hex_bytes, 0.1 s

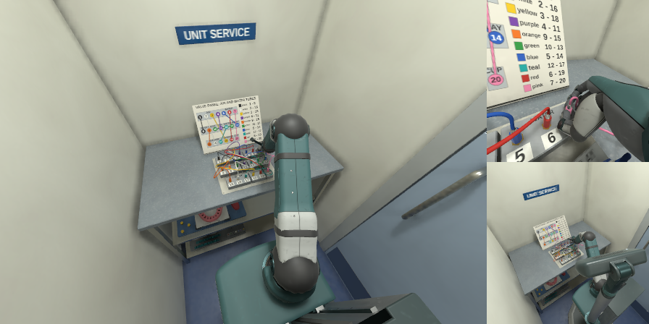R 97 702 770, -40 87 29, 55 -3 84, 1, tips 18 34 106, 20 56 108, 6 44 67. Base. Head -19 47. Camera 740, 0 73 68, 100 0 0

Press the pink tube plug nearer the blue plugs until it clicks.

800804805800800800FFF7F37CF8267F58328278008017E9800800800800800
